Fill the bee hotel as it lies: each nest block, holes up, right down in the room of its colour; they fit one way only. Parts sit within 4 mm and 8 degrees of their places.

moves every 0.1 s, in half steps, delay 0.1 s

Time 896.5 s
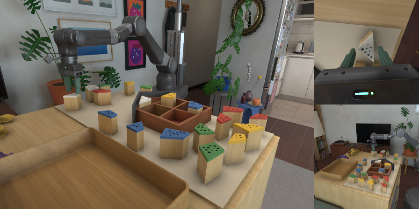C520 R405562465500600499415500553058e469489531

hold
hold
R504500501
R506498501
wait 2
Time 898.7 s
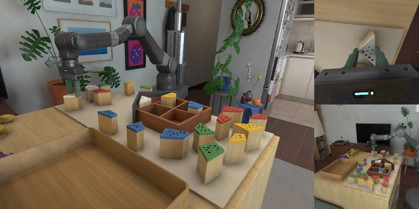C520 R406566465500600500415501553043e469489530

R548422502500512500500
R572410500502518500500
R592410500500522500500
R605426501500526500500
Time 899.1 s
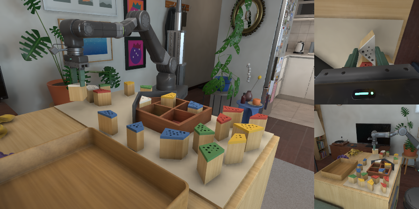C520 R415551465500600500420500561043e476480534

R615450501500528498500
R621470500500530498500
R625486499500532500500
R627494500502532500500
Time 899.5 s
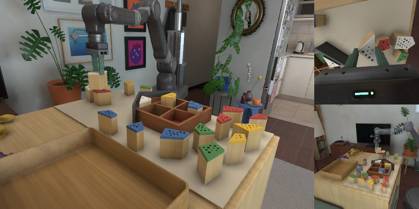C520 R439540465500600500435500576043e490467541

R628496502502532498500
R625498501500532498500
R625498501500532500500
R627500500500532500500
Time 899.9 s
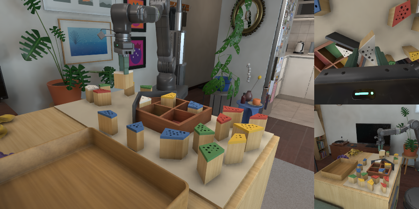C520 R466539465500600500455500589043e504460547

R626504503500532498500
R619512502500532498500
R593516502500524500500
R562516501500516500500
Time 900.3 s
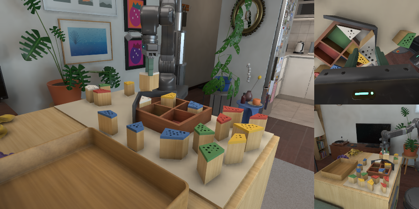C520 R493540465500600500478500598043e515456551

R529508502
hold
hold
hold
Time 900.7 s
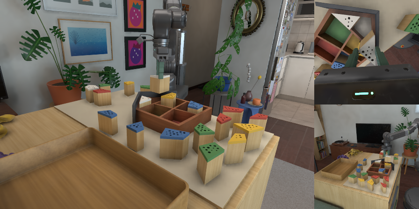C520 R502543465500600500485499599043e518456551

hold
hold
R498498502
R497498503
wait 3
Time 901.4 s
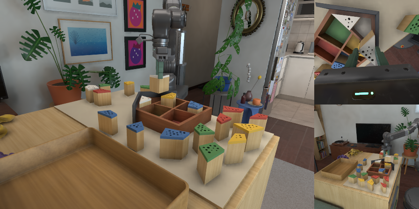C520 R501543465500600500485500599043e518456551

R501520504500502500500
R501542504
R500546502
R500538502
R501536504
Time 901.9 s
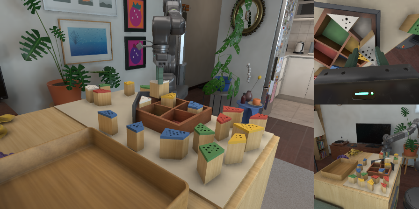C520 R502551465500600501486499599043e518458548

R504536507
R505532505
R505528505
R503520503
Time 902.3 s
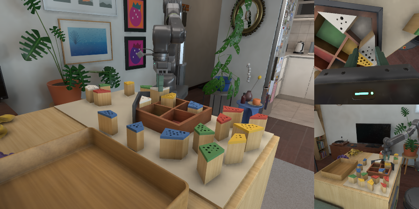C520 R502559465500600500486500599043e519459546

R501512504
hold
hold
hold
